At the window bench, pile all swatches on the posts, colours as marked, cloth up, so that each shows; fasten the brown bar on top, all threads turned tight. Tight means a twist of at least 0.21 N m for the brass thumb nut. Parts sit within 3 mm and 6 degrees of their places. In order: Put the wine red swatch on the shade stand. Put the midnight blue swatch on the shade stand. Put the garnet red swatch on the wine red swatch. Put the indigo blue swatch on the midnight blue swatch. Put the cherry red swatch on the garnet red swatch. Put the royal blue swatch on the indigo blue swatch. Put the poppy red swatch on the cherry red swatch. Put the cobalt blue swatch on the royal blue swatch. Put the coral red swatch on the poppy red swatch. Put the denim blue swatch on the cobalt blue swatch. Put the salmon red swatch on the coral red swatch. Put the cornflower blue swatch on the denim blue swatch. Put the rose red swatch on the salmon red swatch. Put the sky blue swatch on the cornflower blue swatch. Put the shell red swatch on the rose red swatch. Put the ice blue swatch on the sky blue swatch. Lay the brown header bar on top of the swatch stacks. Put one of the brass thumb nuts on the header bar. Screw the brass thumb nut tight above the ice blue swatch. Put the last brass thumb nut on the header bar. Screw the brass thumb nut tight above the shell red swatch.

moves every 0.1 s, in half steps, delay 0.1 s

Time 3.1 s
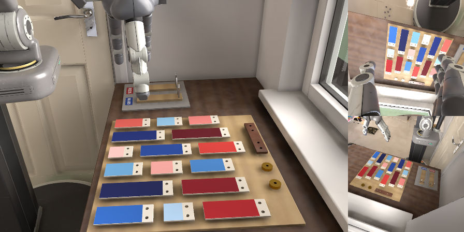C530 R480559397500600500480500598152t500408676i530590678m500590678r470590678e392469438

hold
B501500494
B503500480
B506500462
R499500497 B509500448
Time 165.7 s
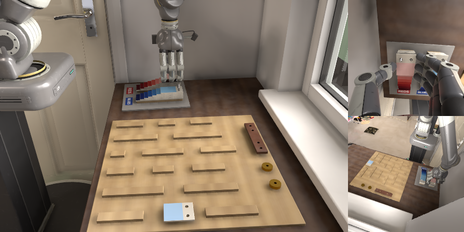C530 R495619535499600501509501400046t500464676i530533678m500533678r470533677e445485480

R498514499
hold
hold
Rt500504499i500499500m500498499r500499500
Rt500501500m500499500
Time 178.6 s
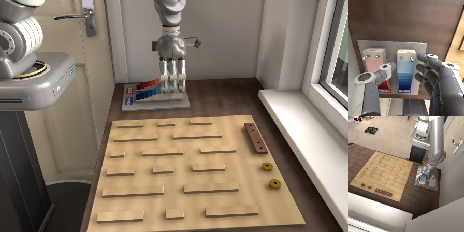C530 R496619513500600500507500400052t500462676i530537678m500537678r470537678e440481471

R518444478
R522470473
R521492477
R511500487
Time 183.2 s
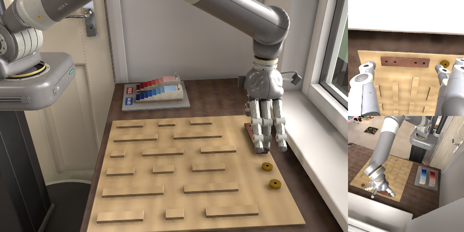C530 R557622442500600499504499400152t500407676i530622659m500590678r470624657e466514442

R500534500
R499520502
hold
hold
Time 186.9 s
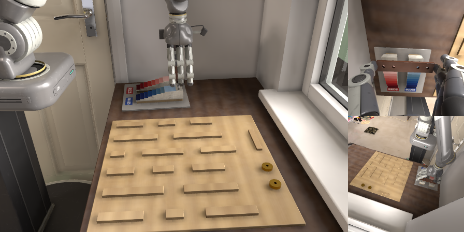C530 R502612523500600498508498400145t500414676i530595676m500583679r470594677e441482474

hold
hold
hold
hold
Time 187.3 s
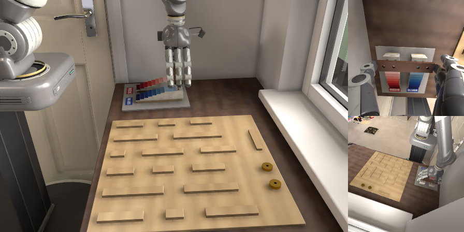C530 R501614524500600499508499400145t500414676i530595676m500583679r470594677e442483475

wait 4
R502508501
R501516503
R499512502
hold
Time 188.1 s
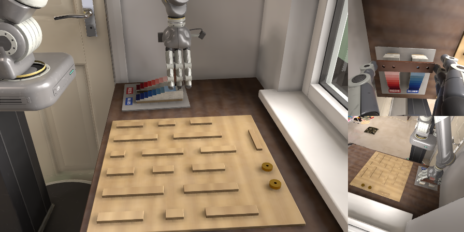C530 R501615524500600499508499400145t500414676i530595676m500583679r470594677e443483475

hold
R503500499
R502502501
R500504500
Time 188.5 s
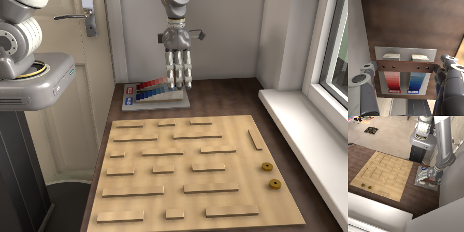C530 R501616524500600499508499400145t500414676i530595676m500583679r470594677e443484475

R500510500
R500518500
R498516499e513508496
Re507504495
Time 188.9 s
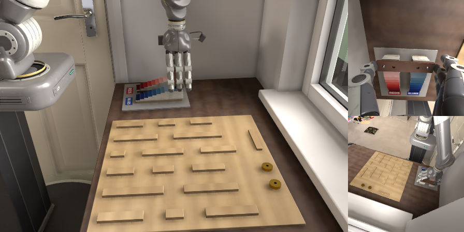C530 R501618524500600499508499400145t500414676i530595676m500583679r470594677e445485476

hold
R502500501
hold
R500502500
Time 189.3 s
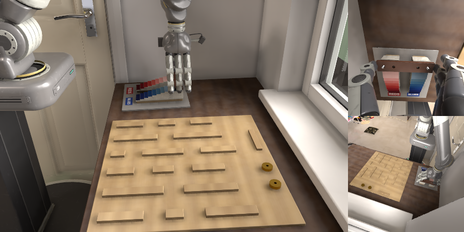C530 R501619524500600499508499400145t500414676i530595676m500583679r470594677e446485475

R500506500
R500510500
hold
R498502499
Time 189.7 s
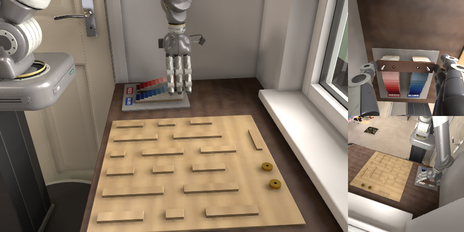C530 R501620524500600499508499400145t500414676i530595676m500583679r470594677e446486475

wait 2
Rt500506502m500492502
Rt500502501m500497501
Rt500499500m500501500
Rt500498500m500502500
Rt500497500m500503500
Rt500497501m500503501
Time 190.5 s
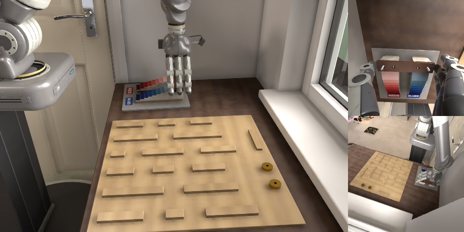C530 R501621524500600499508499400150t500412676i530595676m500585679r470594677e446486476

Rt500497500i500507497m500502500r500507497
Ri500518490m500502500r500517491
R500496500i500520488m500502499r500523486
R500480500t500499499i500518488r500519487
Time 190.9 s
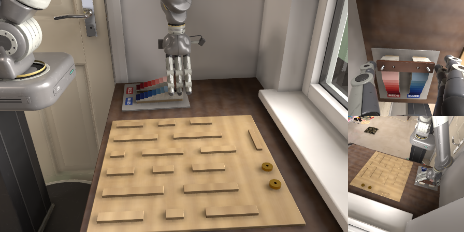C530 R501621524500600499508499400152t500409676i530607670m500589679r470606671e446486475

R501464498i500512491r500513490
R505450489i500508494r500508494
R509446482i500505496r500505496
R506464487t500499500
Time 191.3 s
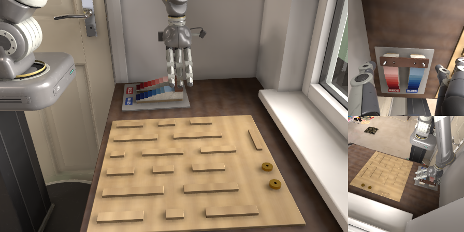C530 R502612523500600499508499400152t500408676i530623659m500590678r470624658e442483474

R503488495
R500502500499500502500
hold
R502500496t500505500m500496500
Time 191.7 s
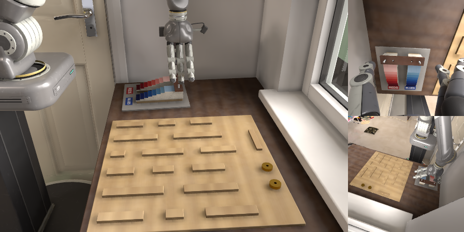C530 R502609521499600499508499400152t500407676i530625657m500590678r470624657e440481473

R510500480500502500500t500513500m500488500
R520502461500504500500t500512500m500489500
R530502439500508500500t500510499m500490499
R537502425500514500500t500508500m500490500e505506467
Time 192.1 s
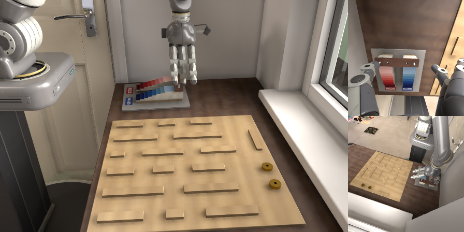C530 R505609515499600499506499400136t500419676i530625657m500578679r470624657e440481472

R538502419500516500500t500507500m500489500
R538502419500514500500t500506500m500489500
R540502419500514500500t500506500m500489500
R540504419500514500500t500507500m500489500
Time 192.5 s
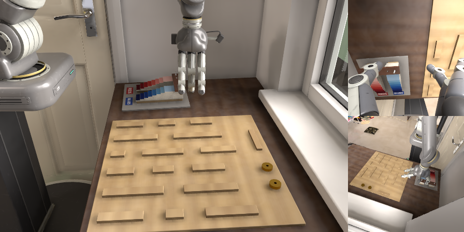C530 R514610498499600499495499400114t500427676i530625657m500565678r470624657e442483465

R540504419500514500500t500508500m500489500
R540502419501514498500t500509500m500489500
R538502419500514500500t500509500m500488497e514514467
R538504419498516499500t500509500m500488492e517518466
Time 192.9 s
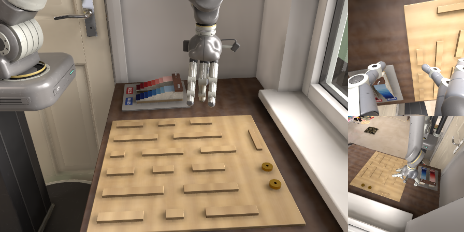C530 R523611480499600500484500401092t500436676i530625657m500551678r470624657e444485459

R540504419498514499500t500509500m500488486
R540502419500514500500t500509499m500488485
R540502419501514498500t500509499m500490490
R540504419499514497500t500511493m500490496
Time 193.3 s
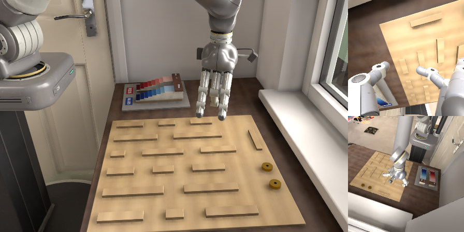C530 R531611462499600500473500404064t500446676i530625657m500534662r470624657e448490452

R540502419498514499500t500512488m500494499
R540502419500516500500t500513484m500495500
R538504419500516500500t500512488
R538504419498514499500t500509493e521536468
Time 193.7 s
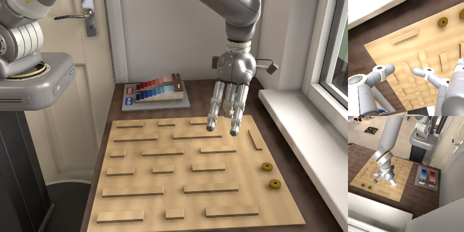C530 R539612446499600500463500407043t500460665i530625657m500526660r470624657e453496446

R540502419498514499500t500507498
R540502419501514498500t500505500
R540504419501514498500t500494504m500498499
R539506421498514499500t500503501m500500499
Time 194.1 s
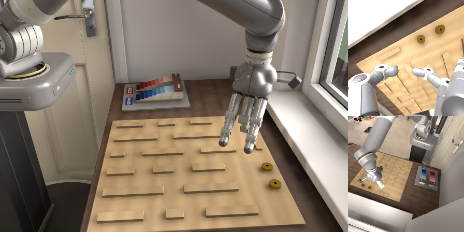C530 R549612426499600501452500412031t500470658i530625657m500525660r470624657e458505439

R537522427498512499500m500501500
R530538439499508497500
R519548458t500502499
R510546480
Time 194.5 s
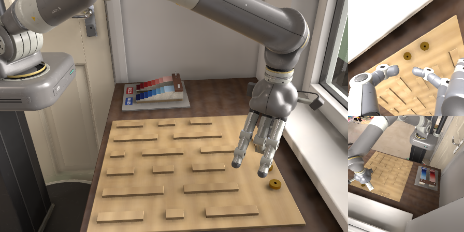C530 R556618411499600500445500416030t500472659i530625657m500525660r470624657e465518435

R505538494
R502528496
R501514498500500500500
R500504500
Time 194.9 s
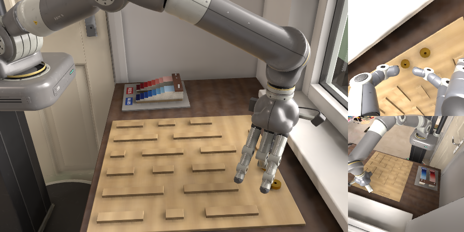C530 R557626409500600500445500416029t500473658i530625657m500525660r470624657e467524433

hold
hold
hold
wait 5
R500512500
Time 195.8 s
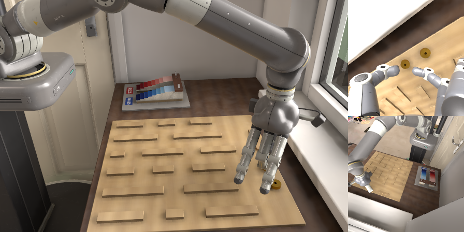C530 R557626409499600500445500416029t500473658i530625657m500525660r470624657e467524433

R497526501
R497532501e502514492
R500526500e502514492
R500516500
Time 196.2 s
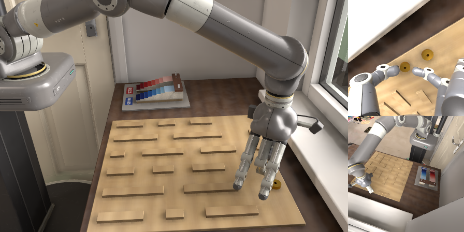C530 R557631409499600500446500416029t500473658i530625657m500525660r470624657e468526432

hold
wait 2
Rt500504500m500496500
Rt500510500m500495500
Rt500504500m500495500
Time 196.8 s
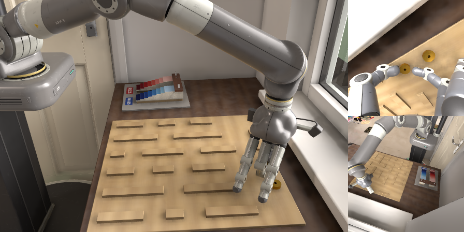C530 R557633409499600500445500416028t500473658i530625657m500525660r470624657e468527432

Rt500498500m500495500
Rt500498499m500497499
Rt500501498i500497503m500496498r500497502
Rt500503498i500494505r500494505
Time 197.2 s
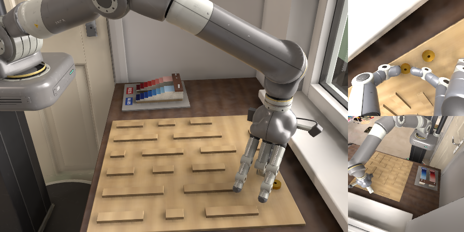C530 R557632409499600500445500416021t500476658i530625657m500520660r470624657e468527432

Rt500504499i500493506m500496499r500493506
Rt500504499i500494505r500492506
Ri500494505r500493505
Ri500496503m500496498r500495503
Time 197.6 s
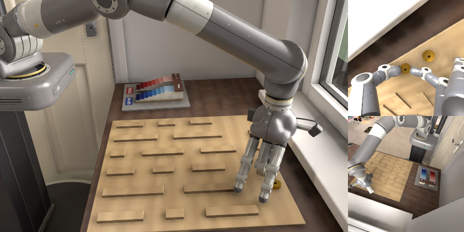C530 R557632409499600500446500416020t500476658i530618663m500520660r470618663e468527432

Rr500493505
R501500503t500505498i500498501m500494497r500492505
R502492501i500499501m500493497
R501480503i500499500r500492505
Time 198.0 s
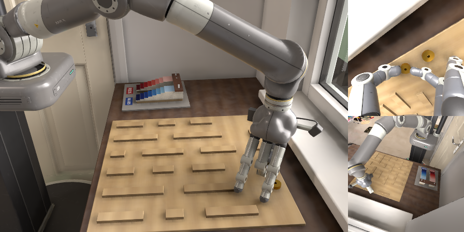C530 R557632409499600500446499416020t500477658i530611669m500520660r470616664e468527432

R498454504r500492505
R497430505500498500500i500500499r500492505
R488422521500482500500r500492505
R478430540500462500500i500504497r500492504
